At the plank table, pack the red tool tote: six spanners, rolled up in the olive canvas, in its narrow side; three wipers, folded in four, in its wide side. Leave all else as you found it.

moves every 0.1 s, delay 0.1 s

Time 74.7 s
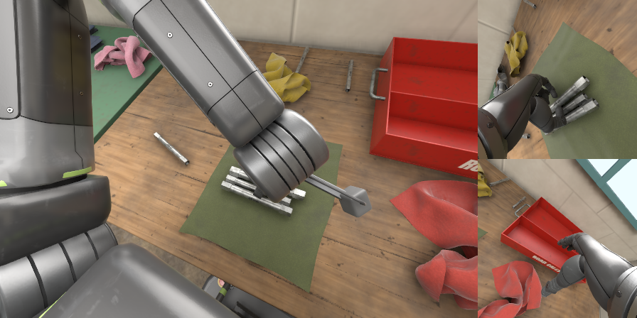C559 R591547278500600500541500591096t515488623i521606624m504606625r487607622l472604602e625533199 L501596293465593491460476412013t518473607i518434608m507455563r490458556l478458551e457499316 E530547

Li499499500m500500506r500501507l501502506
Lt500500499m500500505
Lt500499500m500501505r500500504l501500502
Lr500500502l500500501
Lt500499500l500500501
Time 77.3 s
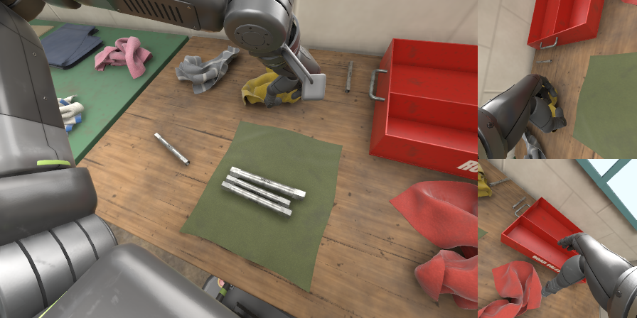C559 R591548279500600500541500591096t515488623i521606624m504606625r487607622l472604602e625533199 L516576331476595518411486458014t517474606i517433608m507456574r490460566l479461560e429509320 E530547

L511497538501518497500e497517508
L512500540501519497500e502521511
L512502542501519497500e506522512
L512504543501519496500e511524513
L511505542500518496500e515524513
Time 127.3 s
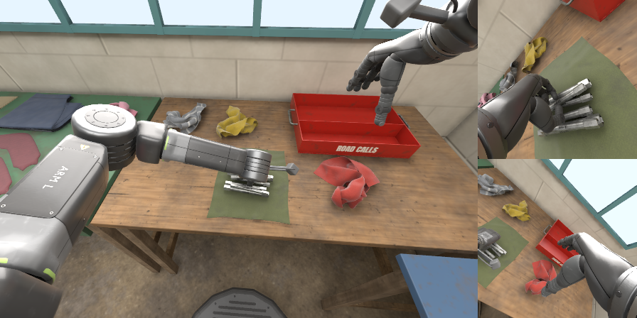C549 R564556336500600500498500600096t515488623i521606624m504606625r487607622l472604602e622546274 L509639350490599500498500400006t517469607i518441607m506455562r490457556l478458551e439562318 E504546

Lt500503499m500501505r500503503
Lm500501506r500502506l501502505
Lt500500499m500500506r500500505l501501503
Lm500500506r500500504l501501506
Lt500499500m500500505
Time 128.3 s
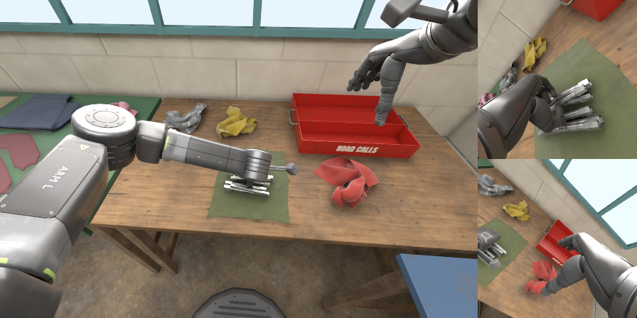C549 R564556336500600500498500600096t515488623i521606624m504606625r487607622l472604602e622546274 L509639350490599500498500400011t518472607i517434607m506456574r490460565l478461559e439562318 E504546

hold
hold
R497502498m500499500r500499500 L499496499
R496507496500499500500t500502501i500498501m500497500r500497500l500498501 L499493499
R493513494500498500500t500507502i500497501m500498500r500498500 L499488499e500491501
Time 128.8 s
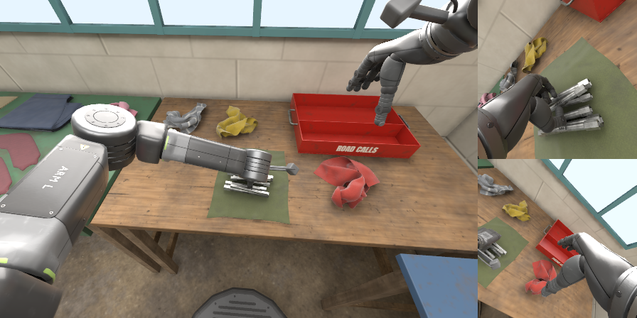C549 R563556336500600500498500600096t515488623i521606624m504606625r487606622l472604602e622546274 L509639350490599500498500400011t518472607i517434607m506456574r490460566l478461560e439562318 E504546

R491518492501498500500t500502501i500498501m500498500r500498500l500499500 L499485499t500501500i500498501
R488524490501498500500t500504501i500496501m500498500r500497500l500498501 L496483497500502500500
R487528490501497500500t500513502i500492502m500495500r500495500l500497502 L492483494500503499500t499503500i499497500
R486530489500496500500t500504500i500498500l500499501 L487485490500504499500
R486530489500496500500m500495500r500495500l500498501 L483489487500506498500t500503500
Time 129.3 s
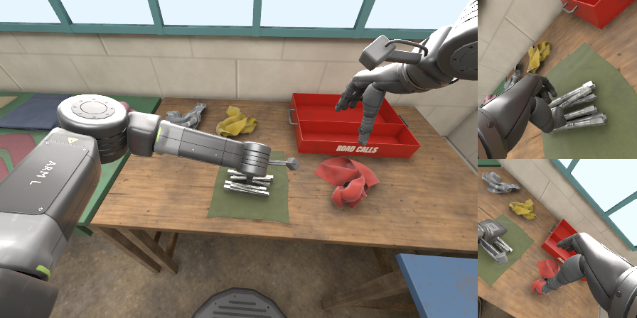C549 R559567333499600502494498600089t515495625i521597627m504602625r488601622l472601604e624551272 L507632349490600501496500400014t517473607i517432608m506456574r490460566l478461560e436557318 E504546

R486529489501497500500t500497499m500496500l500497501 L480491486501508498500t500504500i500497500
R487530489501497500500i500502498m500495500r500495500 L478493484501508498500t500503500e471490494
R487529489501497500500t500501499i500498498m500496500l500497502 L478494483500508498500t499505500i499495500e470492492
R487529489501497500500t500503499i500496498m500495500r500495500l500495503 L478494483500508498500t499502500i499498500e467495490
R487529489501497500500t500504500i500499499m500496500 L477494483500508498500t499505500i499495500e466497488
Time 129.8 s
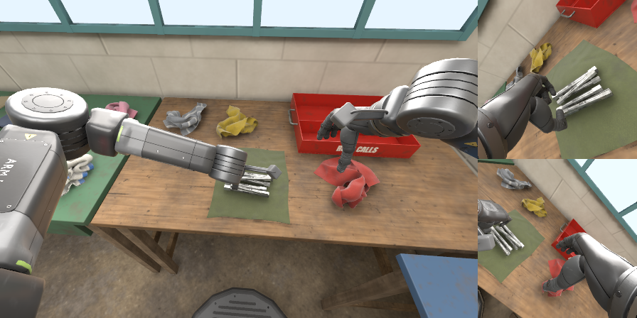C549 R552583327499600503487497599083t515497625i521594626m504594625r488594622l472597606e625558270 L498628341494600503483502401021t517478607i517428608m506456574r490460566l478461560e421553315 E504546

R487530489500497500500t500505500i500496500m500495500r500495500l501498501 L477495482500508497500t500502500i500498500e467495487
R486530490500496500500t500506500i500495500m500496500l501497501 L478494483501508497500t499506502i499494502
R486530490501496500500i500495500m500495500r500495500l500495501 L478494483501509498500t500502501i500498500
R487529489501497500500t500505500i500495500m500496500l500496501 L478493483500509498500t499506505i499494505
R488530488501497500500t500505500i500497500m500499500r500495500l500495500 L479494483500508498500
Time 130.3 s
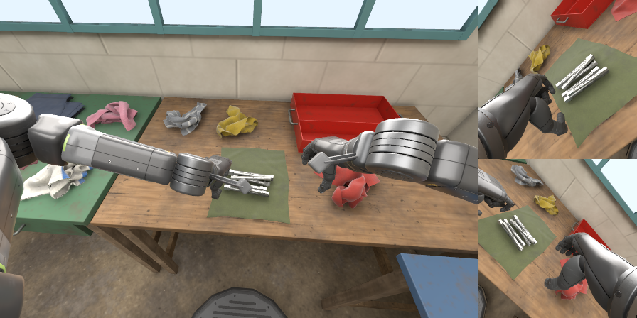C549 R546599322499600504481496598068t515505624i521588625m504587625r488588622l473590609e624566270 L487625333499600505469504405030t516484608i516422609m506456574r490460566l478461560e404551308 E504546

R487530489501497500500t501518499i500491500m500496500 L482495486500506498500t499504505i499495506
R487529489501497500500t500504500i500496500m500495500r500496500l500496500 L486496489500505499500t500502503i500498503
R489526491500497500500t500502500i500497500m500495500r500497500 L491497493500503499500t500501503i500499503
R491523492500497500500t500502500i500497500m500498500r500497500l500498500 L495498496500502499500t500502502i500500501
R493516494t499500500i500499500m500498500 L499499498500501500500t500501501
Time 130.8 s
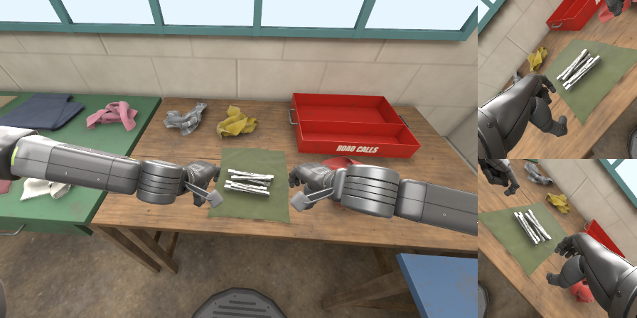C549 R540615317499600505476495597052t515515624i521581625m504581625r488582622l473583609e622575270 L479623327502600505459505409038t515490614i515416616m506456574r490460566l478461560e392550300 E504546

R495510496501499501500t500504500i500498500l500499500
R498504498t500498500i500501500
R500501499500500500500t500498500 L500499500
hold
R500499499
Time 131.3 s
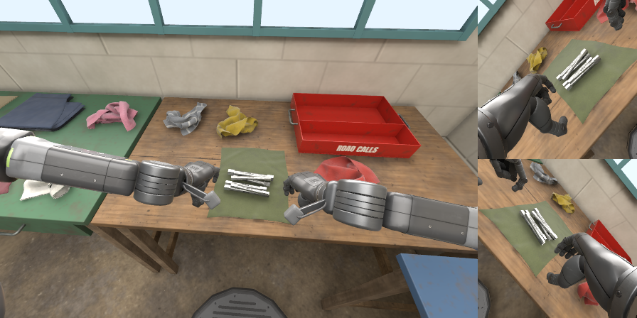C549 R537620316498600505474495596049t515515624i521580625m504579625r488580622l473582609e621578269 L478623327502600505458505409039t515491615i515416616m506456574r490460566l478461560e391550299 E504546

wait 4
L501500499
hold
L500499500
hold
hold
Lt500501501i500499501m500500501
Lt501505505i501494506m499499512r500501505l501500501
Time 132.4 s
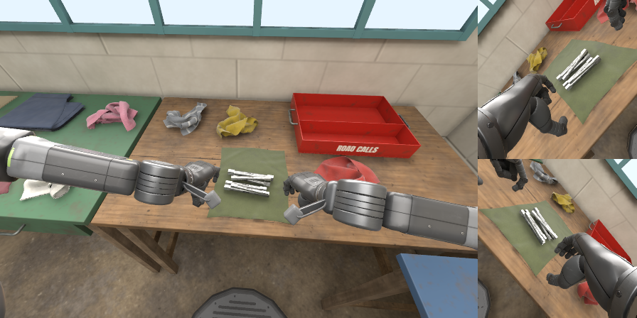C549 R537620316499600505474495596050t515515624i521580625m504579625r488580622l473582609e622578270 L479623327502600505458505409039t515491615i515416616m506456574r490460566l478461560e392550300 E504546

Lt501512508i503486509m498491532r499499525l501502514
Lt497517506i505484506m498463546r497474550l499490538
Lt500515503i505487502m498441536r496445549l494458546
Lm500449517r498437527l492438528
Lt501504499l495450505
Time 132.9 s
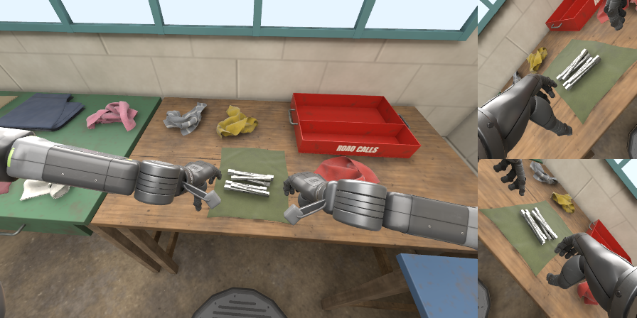C549 R537620316499600505474495596050t515515624i521580625m504579625r488580622l473582609e621578270 L479623327502600505458505409092t515510623i520396624m504411626r487423622l475437607e392550300 E504546

Lt500501500i501499500m500491499l499476494
Lr501494499l500490495
hold
hold
R500500500 L500500499t500498500i500502500m500501500r500501500
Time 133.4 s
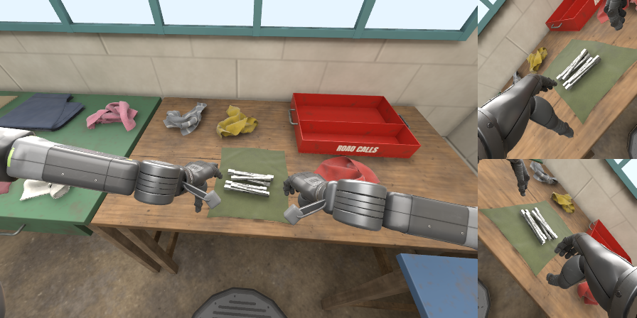C549 R537620316499600505474495596050t515515624i521580625m504579625r488580622l473582609e621578270 L479623327502600505458505409096t515512623i521394624m504394625r488393622l472397603e392550300 E504546

R499501500t500501500r500499500l500499500 L501501499t500498501i500503501m500502500r500503500l500501501
R498502499i500499500m500499500 L501502498m500502500
R498503499i501500500m499500500r500499500l500499500 L501502498t500497501i500503501m500503500e503499502
R497504499t500505500i500497500m500499500 L502503497t500494501i500504501m500501500r500503499l500502501
R497504499t500501500i500498500m500498500r500499500l500499500 L503503497t500488503i500506502m500502501r500505499l500504502
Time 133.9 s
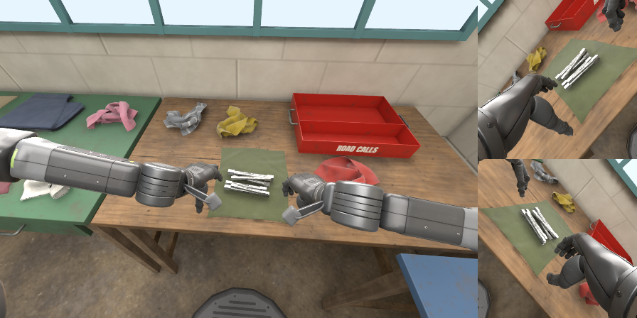C549 R537622316499600505474495596049t515515624i521579625m504579625r488579622l473581609e621579270 L479624326502600505458505409096t515509624i521398625m504397625r488396622l472398603e392551300 E504546

R497505500t500504500i500497500 L502504497t500497500i500503500m500505500r500503500l500501501
R497505500t500499500i500499500m500499500r500498500l500498500 L502504498t500492501i500504500m500504500r500505500l500504502
R496505499l500499500 L502504498t500504499i500498499m500501500r500503500l500499499
R496505499t500499500i500499500l500499500 L502504497t500500499i500502499m500504500r499505500l500502501
R497505499m500499500l500499500 L502504497m500505500r499504500l500503501
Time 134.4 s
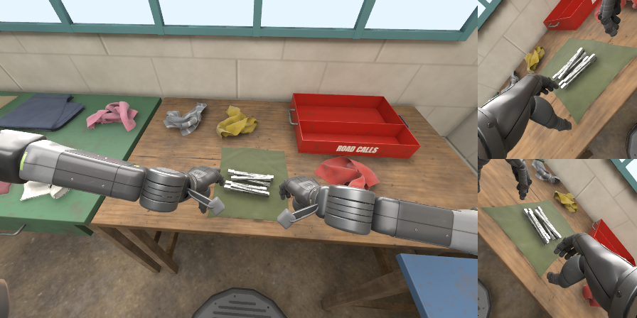C549 R535624316498600505474495596045t515517624i521577625m504577625r488577622l472579609e620581271 L480626325502600505458505409085t515502625i521402626m504400625r488403621l472403606e394552301 E504546

R497505499m500499500r500499500 L503504497i500503500r500505500l500505502
R497504499t500505500i500498500m500499500l500499500 L503504497t499497500i500505500m500505500r500504500
R496504500t500502500i500499500m500498500r500498500l500499500 L502504497t499496500m500505500r500505500l500503501
R496505500t500505500i500497500l500499500 L502504497t500496500i500504500m500505500r500504500
R497505499t500499500i500499500m500498500l500498500 L502504498t500497500i500504500m500505500r500505500l499503500
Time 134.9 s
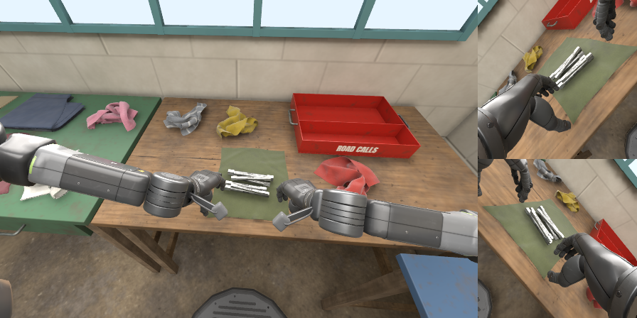C549 R533627316498600505474495596040t515520624i521575625m504575625r488576622l472578609e618583271 L482629324502600505458505409074t515498625i521410626m504409625r487411621l473412609e395554302 E504546

R497505499t500499500 L502504498t500497500i500504500m500505500r500504500l499501500
R497505499t500499500m500499500r500499500 L502504497t500494500i500504500m500505500r500505500l499500499
R497505499 L502504497t500496500i500504500m500505500r500504500l499498499
R497505499r500498500l500499500 L503504497t500495500i500504500m500505500r500505500l499497498
R496505500t500505500i500497500m500499500 L503504497i500505500m500505500r500504500l499497498
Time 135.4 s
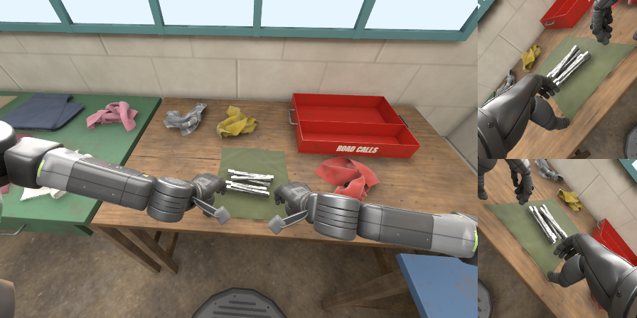C549 R532631316499600505474495596039t515520624i521574625m504574625r488574622l472576609e617585272 L483631323502600505458505409061t515492625i521416626m504417625r487417621l473417611e397557303 E504546

R496505500t500502500i500498500m500498500l500498500 L502504497t500494500i500505500m500505500r500505500l499492498
R497504499t500505500i500497500l500499500 L502504497t500496500i500505500m500505500r500504500
R497505499t500499500i500499500m500501500r500499500l500499500 L502504497t500494500i500505500m500505500r500505500
R497505499t500499500m500499500l500499500 L503503498i500505500m500505500r500504500
R497505500t500499500 L502504498t500496500i500505500m500505500r500504500
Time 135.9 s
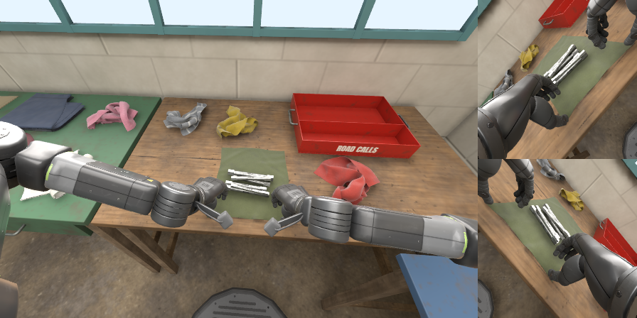C549 R530634316499600505474495596033t515523624i521571625m504573625r488573622l472575609e615587272 L484634322502600505458505409046t515485625i521423626m504425625r487425621l472410609e398559304 E504546

R497505500 L502505497t500496500i500505500r500503500e504503502
R498507499 L501506497t500496500e504502502
R498508499 L501507499t500495500
R499508499 L501508499t500492498i500505499m500503499
R499508499 L500508499t501486497i500508498m500504499
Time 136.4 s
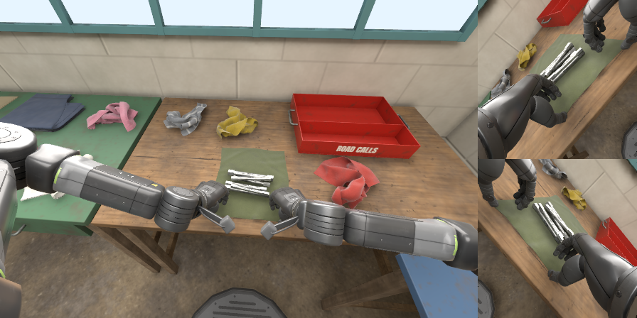C549 R529638316499600505474495596033t515523624i521571625m504571625r488572622l472574609e614589272 L485638321502600505458505409034t515479625i521429626m504429625r488428621l472410609e400561305 E504546

R500507499 L500507499t499500500i500499500m500499500l500512501
R500505499 L500505499t500504501m500498501l500517500
R500503500 L500503499
Lt500506501l500505499
Lt500507501
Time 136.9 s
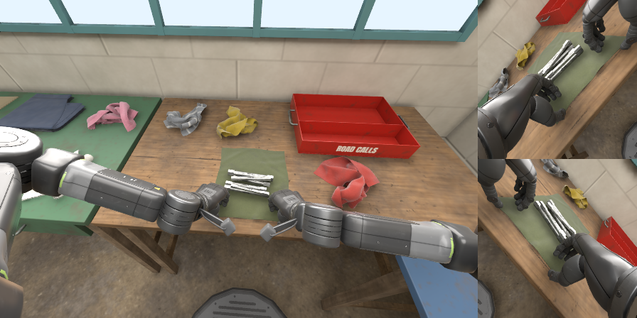C549 R529640316498600505474495596033t515523624i521571625m504571625r488572622l472574609e614591272 L485640321502600505458506409028t515472623i521429625m504429626r488428621l472426609e400563306 E504546

Lt500508502
Lt500509502
Lt500509502
Rt500502500i500499500r500498500l500498500 L499502499t500502501i500501500m500501500r500505500l500505500
Rt501508498i500496499m500498499 L499503500t500504501r500502500l500502500
R500503501t501518496i500491498m500495499r500496500l500496500 L500503501t500502501r500504500l501504500
R499502503t503530490i499485496m500492498 L500503502t501494499i500504499m500503499r500504500l501504500
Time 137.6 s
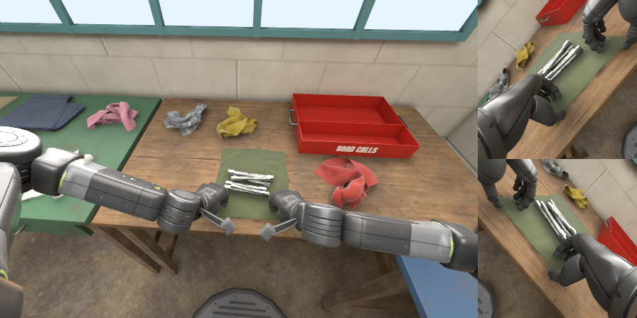C549 R529640316498600505474495596028t515526624i521568625m504570625r488570622l472572609e613591272 L485640322502600505458505409029t515474624i521430625m504430626r488431621l472429609e400563306 E504546

R499501504t503526491i499486496m500493498r500495500l500495500 L500503502t502483495i500509498m500505498
R499500503t503525488i500485495m500491497r500494500l500494500 L500503503t504470489i499516496m500509497r500503500
R499499503t502516492i500488496m500492498r500493500l500494500 L501501503t503474490i499513496m500508498r500502500l500502500
R499499502t502514493i500486495m500493499r500494500l501495500 L502499502t503477489i500514495m500509498r500503500l500503500
R499499502t498482509i500505503m500505504r500498500l501498500 L502499502i500512496m500507499r500504500l500504500
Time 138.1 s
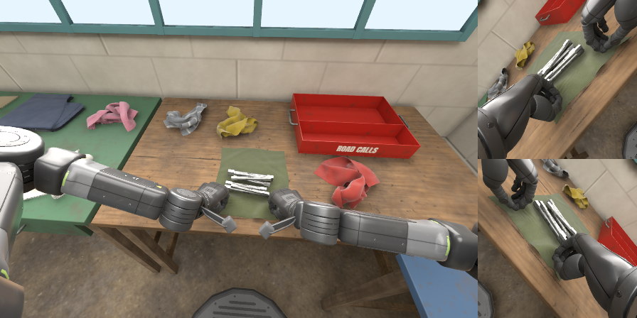C549 R528641317499600505474495596000t517552616i521558623m504557621r488562622l472564609e613591272 L486641322502600505458505409000t517450617i520442623m504439623r488436621l473434609e401563305 E504546

R499499502t498483508i500502502m500502504r500498500l500498500 L501499502t498518508i500495503m500496503r500502500l500502500
R500500503t499489506i499500502m500500503r500496500l500496500 L501499502t498515508i500498502m500499503r500505500l500505500
R500501503i500497501m500496501 L501500503i500500502m500500503r500505500l500505500
R500501502t500501501i500495500m500495500r500495500l500495500 L501500503t500501502i500502501m500503501r500505500l500505500
R500502502t500502501i500494500m500494500r500495500l500495500 L500501502t500499501i500504500m500504500r500505500l500505500
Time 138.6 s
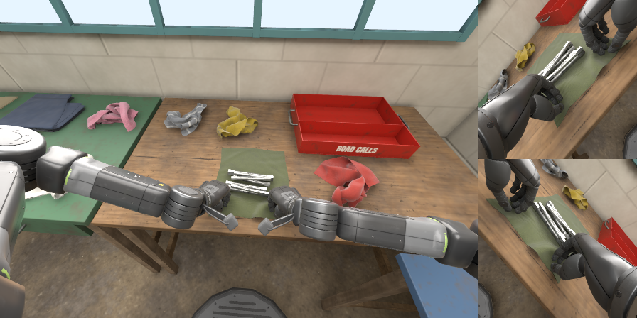C549 R528640319498600505474494596003t515539624i521557626m504557626r488556622l472559609e612591274 L487640324502600505458505409003t515460623i521440625m504442625r487443622l472441609e402563306 E504546

Rt500503501i500494500m500494500r500495500l500495500 Lt500498501i500506500m500505500r500505500l500505500
Rt500504500i500494499m500494499r500495500l500495500 Lt500497500i500505500m500505500r500505500l500505500
Rt500506500i500493498m500494499r500495500l500495500 Lt500496500i500505500m500505500r500505500l500505500
Rm500496500r500496500l500496500 Lt500495500i500506499m500505500r500505500l500505500
Rt501509497i499495498m500498499 Li500506499m500505500
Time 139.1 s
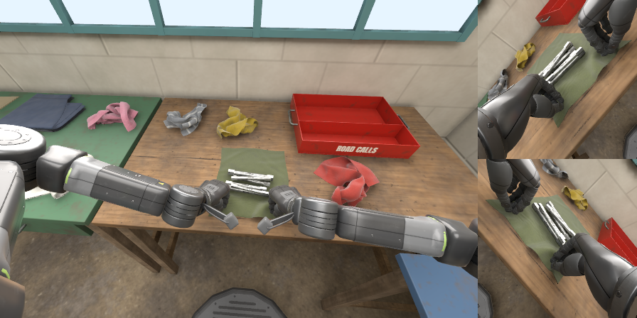C549 R528640320498600505474494596000t515541626i522551626m504549626r488549622l472551609e612591274 L487640324502600505458505409000t515458625i521447626m504449626r487450622l472449609e402563307 E504546

Rt503525490i498485494m501492496 Lt501493498m500502499
Rt505539480i497478489m501488493 Lt502478491i498513495m500506497
Rt506542476i495475487m501487493 Lt505464481i497521490m501510494
Rt506537478i494479489 Lt506460477i497524488m501512494
Ri496478489
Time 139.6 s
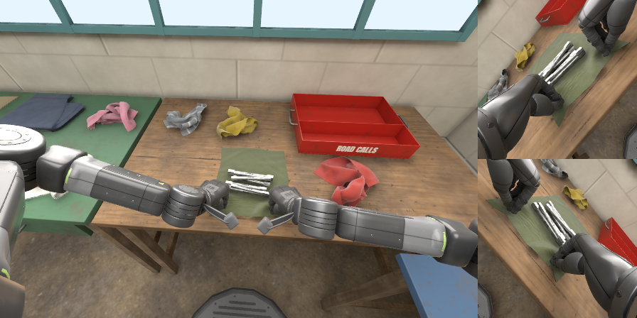C549 R528640320498600505474495596000t514550623i522548625m505547625r488547622l472549609e612591274 L487640324502600505458505409000t514453624i522448626m504453625r487453622l472451609e402563306 E504546

Ri496478488
Lm499510494
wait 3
R501499500 L500500500
R501497500 L500498500
R500494500 L500494500
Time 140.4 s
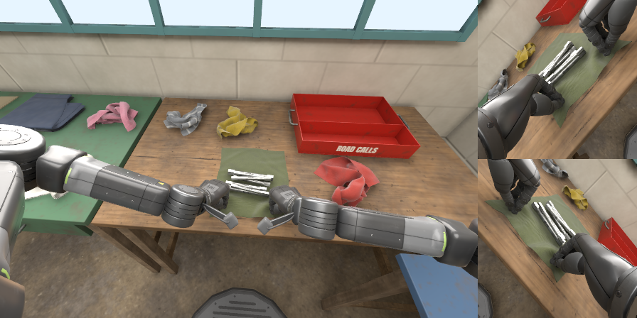C549 R528640319499600505474495596000t514550623i522548625m505547625r488547622l472549609e612591274 L487640324502600505458505409000t516452624i523448626m506453625r487453622l472451609e402563306 E504546

R500492500 L500491500i496524488
R500490499 L500490499e500492501
R500490499 L500491499i496524488e500492501
R500492499 L500492499e500493501
R500495499t501493501i499502500m499503500r500504500l500504500 L500494499t500503500i499503499m498497500r500496500l500496500
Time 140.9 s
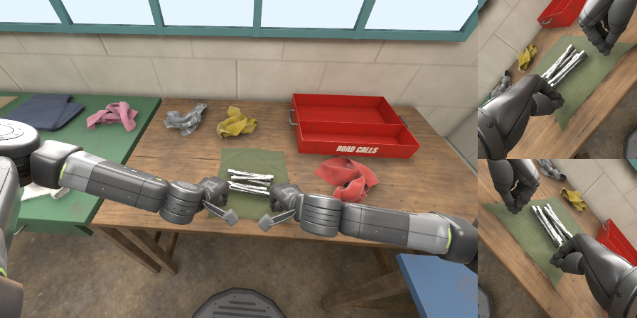C549 R528636319498600505474495596000t514550623i522548625m505548625r488547622l472549609e612589274 L487636324502600505458505409000t516452624i522447626m506453625r487453622l472451609e401560306 E504546

R500497499i499503501 L500497499t499503500m497497500
Rt500493501i500502501 Lt499501499
Rt501504497i500494498m499500500 Lt500493496i499508497m499500500
Rt501501499i500496499m499501501 Lt500495497i500506498m499499500
Rt500495500i500501500m499503501 Lt500500499i500503499m499498501
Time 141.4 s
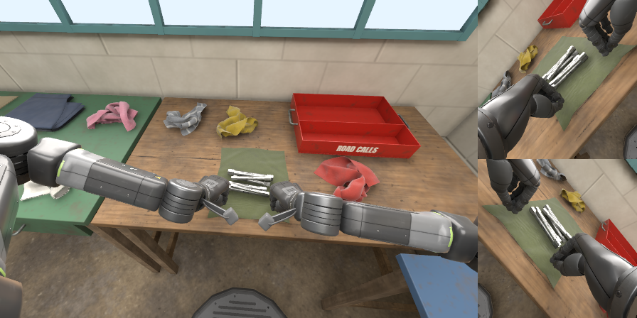C549 R528635319499600505474495596000t513548622i523550625m503549625r488551622l472553609e613588275 L487635324502600505458505409000t515454623i522447626m504452625r487449622l472447609e401559306 E504546

hold
Rt500497500
Rt500499500i501501501m499502502
hold
Lm501500500
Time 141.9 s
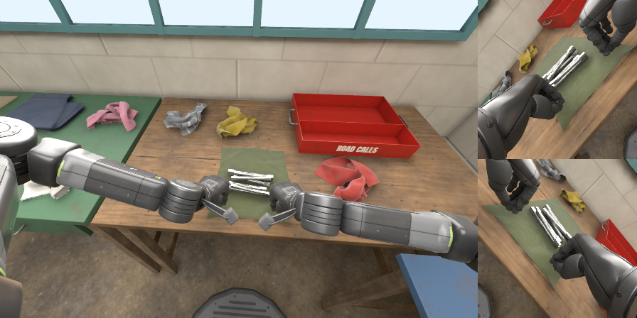C549 R528635319499600505474495596000t512545622i523549625m502551626r488551622l472553609e613588275 L487635324502600505458505409000t514456623i522448626m503450625r487449622l472447609e401559306 E504546

R500498500i501502501 Lm500500499
R500497500500499500500t500496500i500504501m500502499r500502500l500502500 L499499500500501500500t500502500i500499500m500498500r500498500l500497500
R501497500t500492501i500506501m500506500r500505500l500505500 Lt500507501i501494501m500495501r500495500l500495500
R501497499499499500500t500488501i501511501m500510501r500507500l500506500 L499499500501501500500t500511501i501488501m500491501r500492500l500491500
R501497499t500492501i500506500m500506500r500505500l500505500 Lt500507501i500495500m501495500r500495500l500495500
